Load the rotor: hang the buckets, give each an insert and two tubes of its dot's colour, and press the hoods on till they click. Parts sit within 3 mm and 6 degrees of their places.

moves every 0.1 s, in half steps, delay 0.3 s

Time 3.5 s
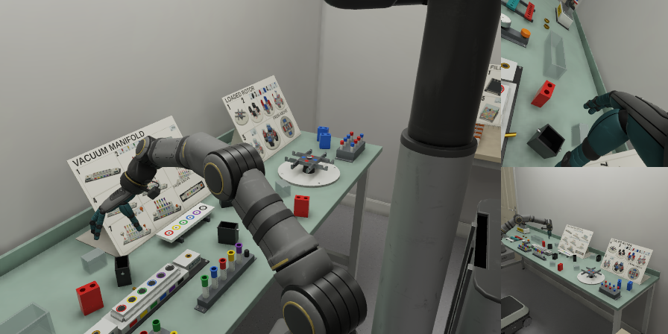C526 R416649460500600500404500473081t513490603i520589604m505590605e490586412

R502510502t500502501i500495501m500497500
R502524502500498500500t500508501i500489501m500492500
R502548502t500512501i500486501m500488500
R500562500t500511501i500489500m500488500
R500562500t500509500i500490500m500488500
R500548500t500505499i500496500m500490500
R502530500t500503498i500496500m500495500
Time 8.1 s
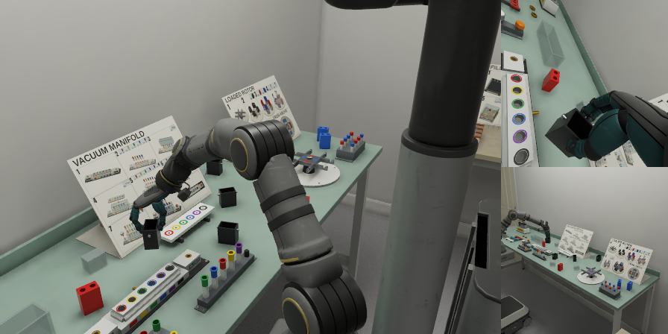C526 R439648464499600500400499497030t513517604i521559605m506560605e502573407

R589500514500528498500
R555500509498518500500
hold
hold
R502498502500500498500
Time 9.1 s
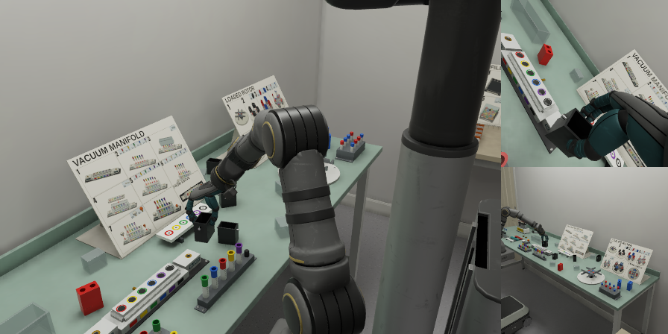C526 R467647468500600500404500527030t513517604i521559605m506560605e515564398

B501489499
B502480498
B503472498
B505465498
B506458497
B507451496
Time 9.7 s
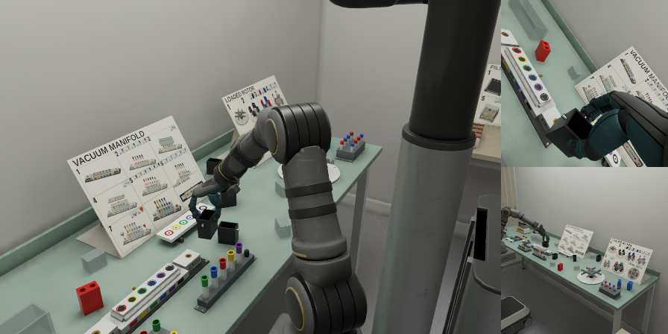C526 R470647473500600500404500528030t513517604i521559605m506560605e516564402

B507444496
B508439496
B508435495
B509431495
B509428494
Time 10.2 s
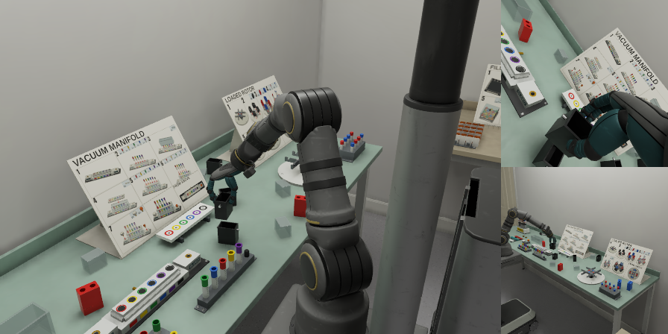C526 R479647497500600500404500529030t513517604i521559605m506560605e524564423

B510425494
B510424494
B510424495
B509426495
B509427495
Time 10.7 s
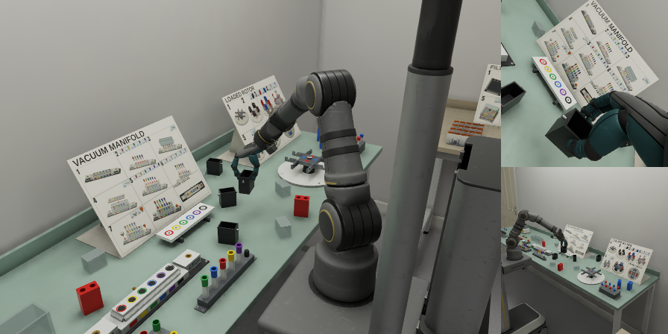C526 R495647533500600500405500531030t513517604i521559605m506560605e538564457

B509430495
B509433495
Rt502510498i499495499 B508438495
B507442496
B507448496
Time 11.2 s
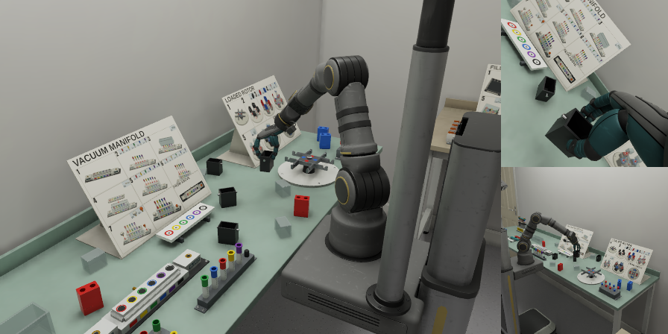C526 R511647569500600500405500532030t513517604i521559605m506560605e553564493

B506455497
B505463497
B504470498
B503478498
B502486499
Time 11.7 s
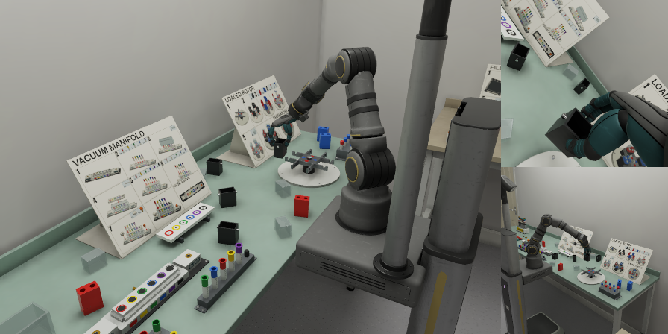C526 R523647595500600500406500534030t514517604i520559605m506559605e565564520

B501494499
hold
hold
hold
Rt500510498m500496499
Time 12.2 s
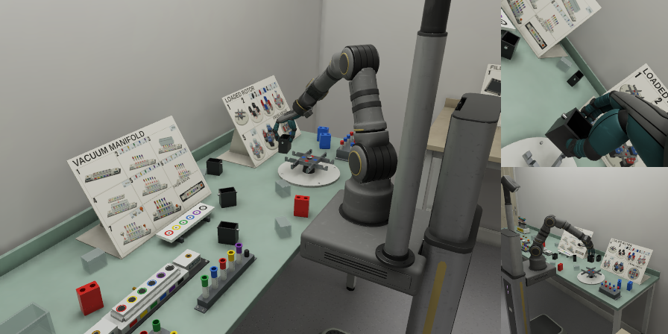C526 R527647603500600500406500534030t514517604i520559605m506559605e569564529

hold
hold
R508500512500504500500
R517500528500508500500
R536500554500518500500
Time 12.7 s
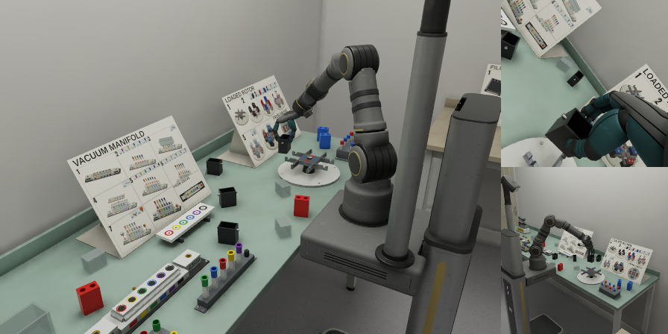C526 R527647603500600500406500534030t514517604i520559605m506560605e569564529

R550502575500526500500
R557514583500528500500
R552530576500526500500
R536538552500518500500
R518536530
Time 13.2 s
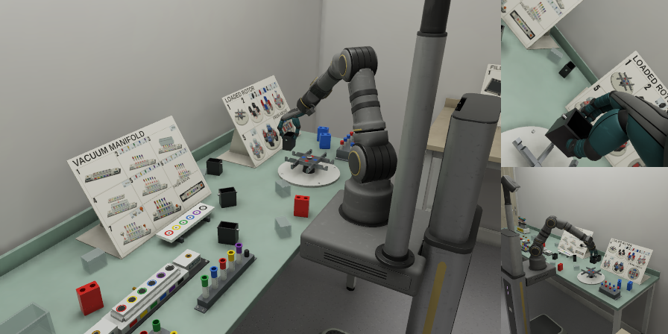C526 R532648611500600500410500544030t513517604i520559605m506560605e569566533

R508522512
R501512504
hold
hold
hold
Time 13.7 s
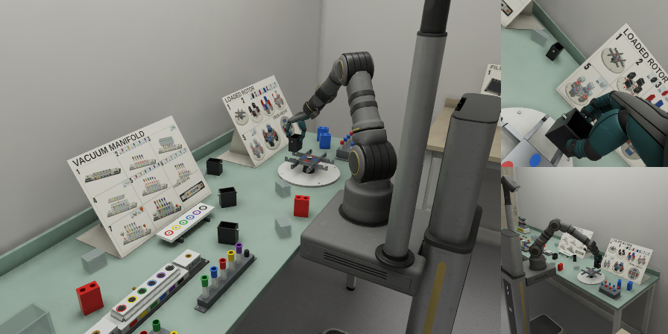C526 R538654620500600500415500552030t513517604i520559605m506560605e569571540

R491502496502500500500
R485508493
R480520490
R483530493
R489540496
R494544499
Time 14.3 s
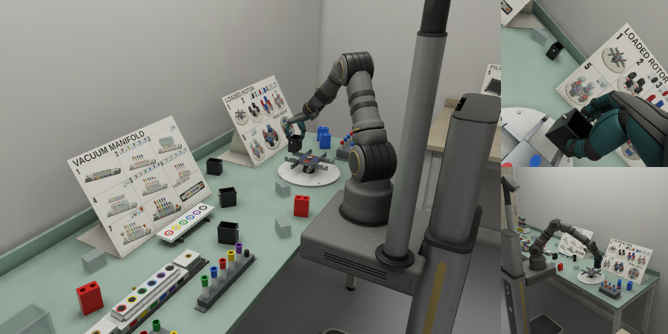C526 R538655620500600500415500552030t513517604i520559605m506560605e569571540

R498546500
R498544500
R500544500
R500540500
R500534500
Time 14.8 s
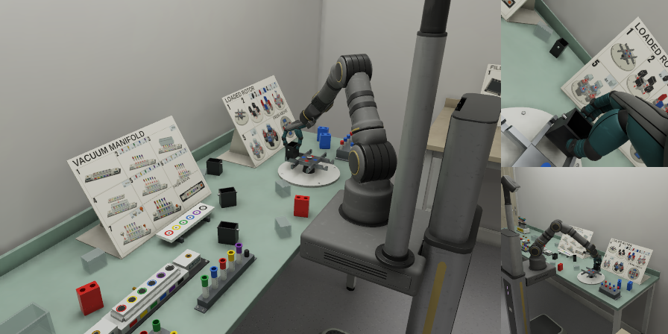C526 R535662619500600501415500552030t513517604i520559605m506560605e569573543

R498522500
R498512500
hold
hold
R500500500
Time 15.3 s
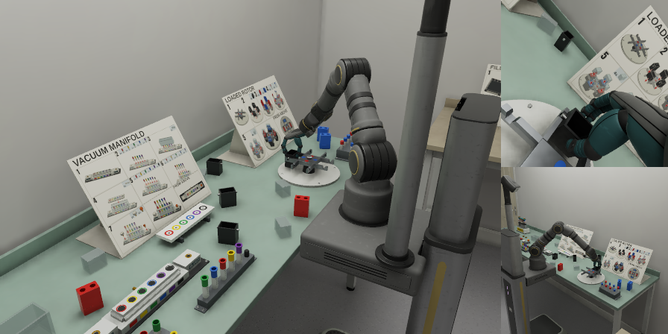C526 R535670619500600501415500552030t513517604i520559605m506559605e569576546

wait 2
Rt500505500i500498500m500498500
Rt500499500i500499500m500499500
Ri500501500m500501500
Rt500499500i500502500m500502500
Rt500499500i500503500m500503500
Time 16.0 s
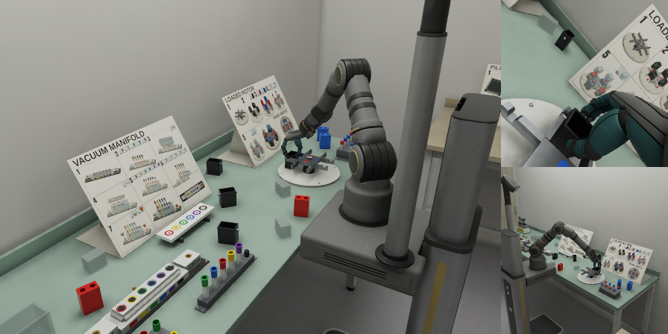C526 R535671619500600501415500552031t513516604i520560605m506560605e569576546

Ri500502500
hold
Ri500502500m500501500
hold
hold
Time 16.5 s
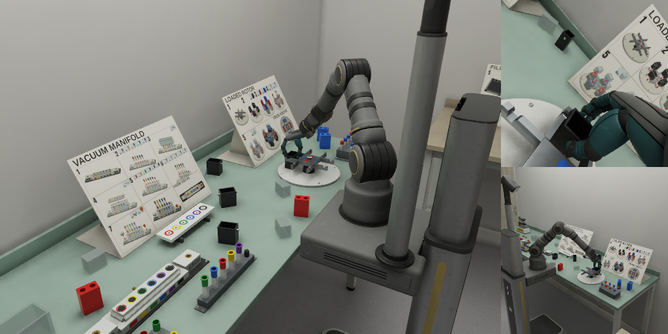C526 R535671619500600501415500552036t513514604i520562605m506563605e569576546

R500492500
R500480500
R494456499500502500500
R486428499500506500500
R462412496498518502500
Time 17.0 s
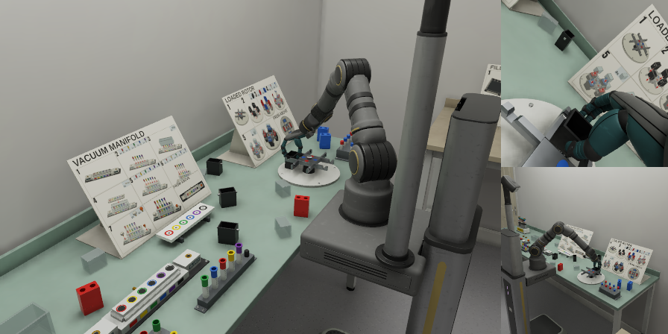C526 R535670619500600501415500552037t513514604i520564605m506563605e569576546

R436410493495532503500
R402428489493550505500
R374452487493564507500
R362476485494572509500
R364490485494570509500
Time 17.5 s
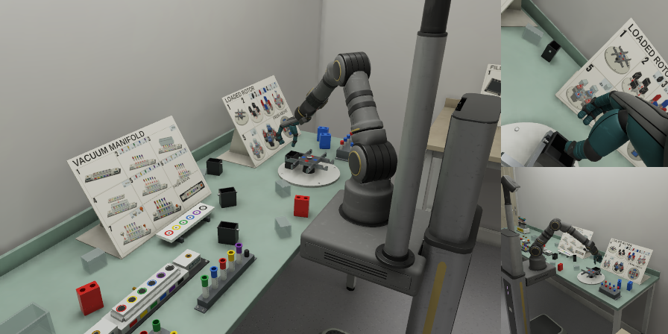C526 R529656618499600499421500562037t513514604i520564605m506563605e567571539

R384496487496560509500
R414496491498544508500
R444496493499528506500
R472498496
R490500498500506502500
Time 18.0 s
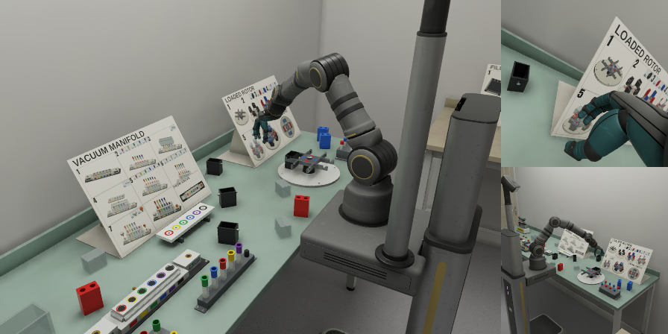C526 R504652615493600496456500590037t513514604i520564605m506563605e550571530

hold
hold
hold
R498500502
R488502498498502500500
R471508490494502499500
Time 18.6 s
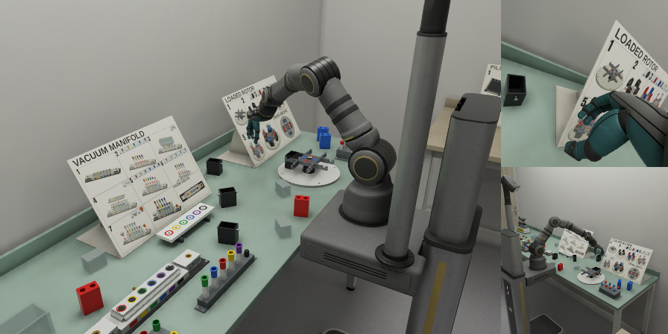C526 R498651615490599497465499593037t513514604i520564605m506563605e543573527

R451514482488504498500e480518506
R430520474484506497500e477526514
R416524469480512496500e476532520
R409526465481518494500e469540520
R409526467485526493500e465546522
R413520474491536494500e465552522
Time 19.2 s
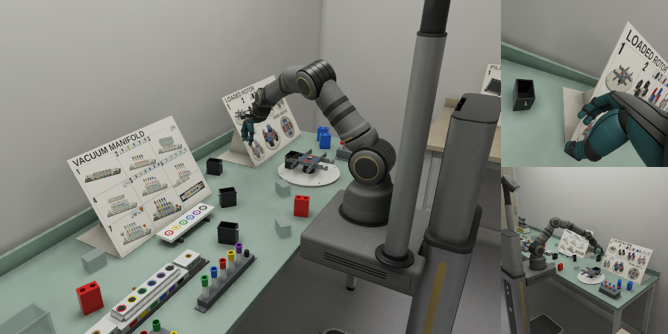C526 R492653612491599492466505594037t513514604i520564605m506563605e540575528

R419514486499544496500e467554520
R427504498508552502500e469556520
R437494508515556505500e472554519
R450486516520556510500e476550516
R461480521522552515500e479542512
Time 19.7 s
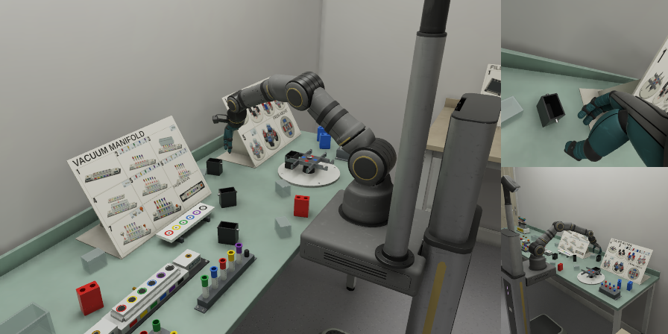C526 R474658606493598484485515598037t513514604i520564605m506563605e534585532

R471480523519544516500e484536509
R482482519516534513500e489526506
R491488515511522508500e493518505
Re498508502
R499496504504504503500
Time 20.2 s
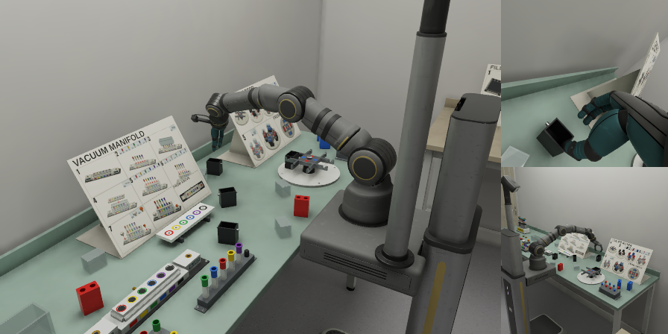C526 R463656609484599500521504598037t513514604i520564605m506563605e529595535

hold
hold
hold
R498504500t499497500i500503500m499504500
R498512500
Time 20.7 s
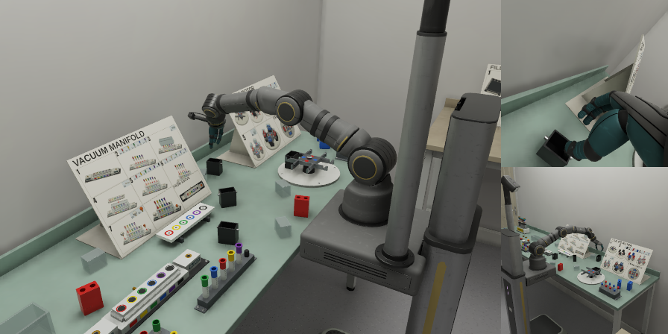C526 R462654611480598506530500595037t513514604i520564605m506563605e528597536

R498524500m500503500
R500536500
R500546500t500499500
R500550500
R500552500
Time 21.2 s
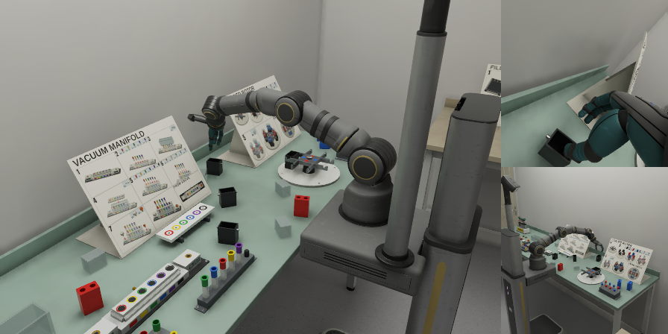C526 R461657611480598506530500595043t513512604i520567605m505567605e528597536

R500554500
R500552500
R502548500
R502538500
R502526500
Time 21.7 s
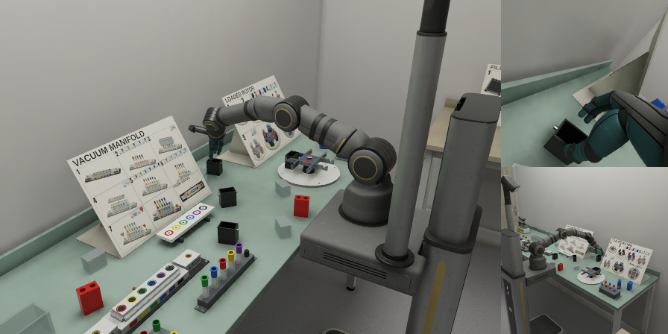C526 R461667611480598506530500595044t512511604i520567605m506567605e526601536

R500514500
hold
hold
hold
R502500502t500503500i500497500m500497500
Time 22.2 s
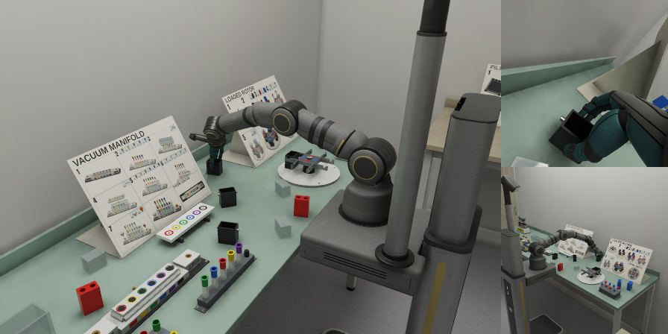C526 R461674611480598506530500595044t512511604i520567605m506567605e525605536

Rt500509500i500491500m500491500
Rt500512500i500488500m500488500
Rt500511500i500492500m500489500
Rt500501499i499499499m500499499
Rt501506498i499498499m499499498
Rt501510498i499496499m499497498
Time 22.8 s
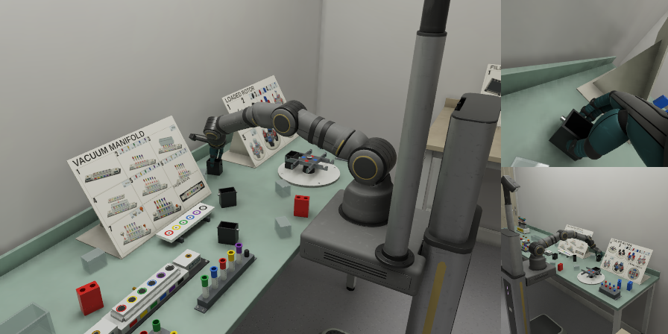C526 R461674611480598506530500595031t512517605i521559606m506560606e525605536

hold
R500496500t501510499i499494499m500495499
R502484500
R508464502500502500500
R532430504
R562398508500506500500
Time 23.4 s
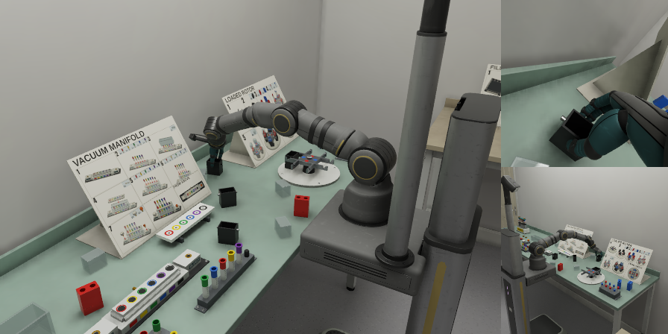C526 R461674611480598506530500595030t513517605i520559606m505560605e525605536

R601378514500508500500
R635380517500510500500
R659406520500510500500e594382478
R671438522498512500500e594402478
R675468523498512498500e586424480
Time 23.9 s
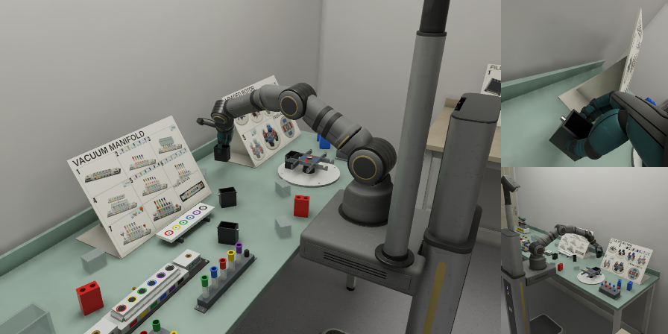C526 R472657612480598507533500594030t513517605i520559605m505559605e530592535

R675486523498514498500e575440480
R675496523500514498500
R675500523500512500500
R675500523500512500500t500510498i500495499
R675500523498512500500
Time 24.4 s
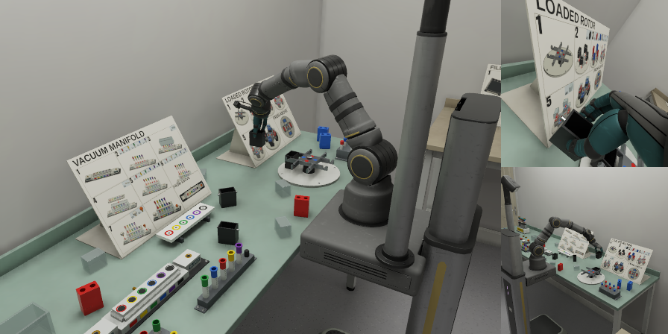C526 R506647617481598509541500591030t513517605i520559605m505559605e548572530

R671500522498514500500
R665506523498512500500
R643522520500510498500
R613538515500508498500
R572544508500506498500
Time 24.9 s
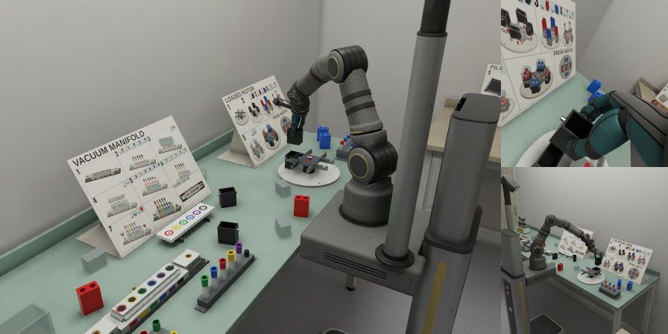C526 R541647622481598510549500587030t512517605i520559605m505559606e561565527

R540540506
R516526503
hold
hold
R498500500
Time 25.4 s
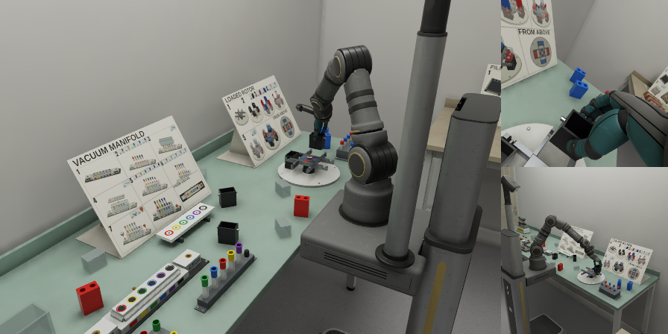C526 R560654624482598511553500585030t512517605i520559605m505559606e565565530

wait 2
R500504502500500502500
R499508504498500502500
R499518504
R500528502
R498538500
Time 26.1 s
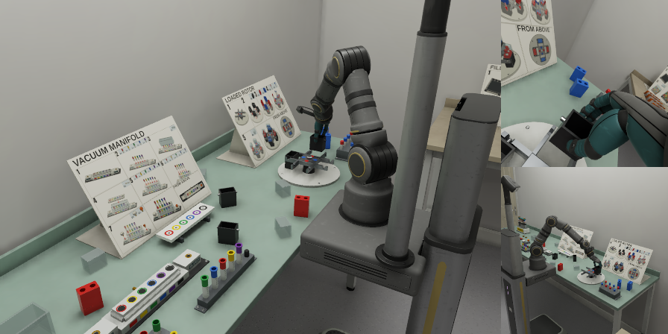C526 R560656624482598511553500585030t512517605i520559605m505559606e564566531

R498542500
R498542500
R500542500
R500542500
R500538500
